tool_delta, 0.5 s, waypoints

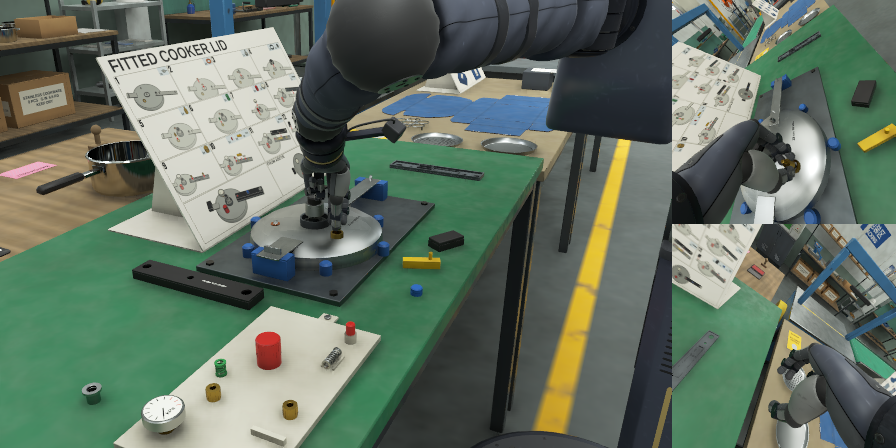R 375 204 1499, 0 100 0, -82 0 58, 40, tips 15 19 124, 24 75 125, 6 74 125, -10 40 66, -21 39 60. L -2 381 908, 1 100 0, -6 0 -100, 5, tips 14 -35 124, 24 -55 125, 6 -56 125, -10 -43 56, -22 -41 51. Camera 457, 0 39 92, 100 1 0

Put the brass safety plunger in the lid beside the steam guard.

R500500500500500500501t500500500r500500499l500500500 L500499505500500500495t502491497i498506498m499504498r500500500l500500500
